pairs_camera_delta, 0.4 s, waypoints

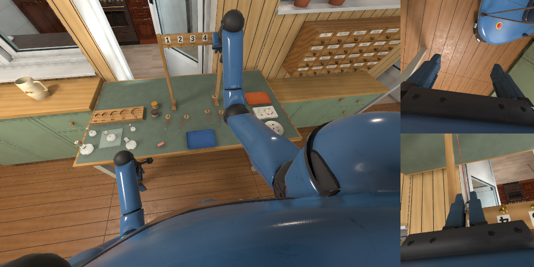R 91 -420 701, -9 -19 98, -99 12 -7, 13. L -319 260 775, 6 67 74, 35 68 -64, 94. Camera 1552, 0 -54 -84

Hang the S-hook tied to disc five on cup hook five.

R: position x=-4 y=+1 z=+4 grip=-3 | L: position x=+0 y=+0 z=+0
